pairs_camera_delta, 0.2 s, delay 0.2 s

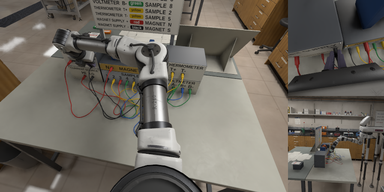R -277 -166 750, 10 19 98, 98 14 -12, 11. Base. Head 12 49. Camera 598, 0 -66 -75

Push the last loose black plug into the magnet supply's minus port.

position x=+1 y=+1 z=-1 rotation rx=+0.3 ry=+0.1 rz=+0.0 grip=+12 | base forward=+0 left=+0 turn_left=+0.0 | head pan=+0.1 tilt=-0.2
